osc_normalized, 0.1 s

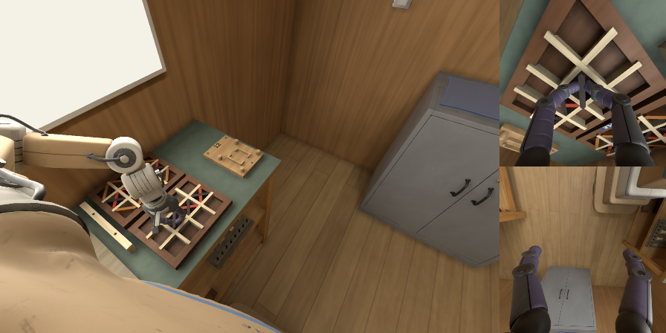R 264 -375 343, 0 0 -100, 0 100 0, 126, tips 0 -74 146, 0 74 147. L 239 421 45, 8 1 -100, -68 74 -5, 3, tips 0 9 145, 0 -11 146. Base. Head 31 49. Camera 81 41 691, 56 34 -75, 52 -85 0

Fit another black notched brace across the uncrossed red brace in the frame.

[0.000, 0.000, 0.000, 0.000, 0.000, 0.000, -1.00, 0.000, 0.000, 0.000, 0.000, 0.000, 0.000, 0.002, 0.000, -0.009, -0.023, 0.022, 0.001, 1.00, 0.000, 0.000, 0.000, 0.000, 0.000, 0.000, 0.000, 0.000, 0.000, 0.000, 0.000]
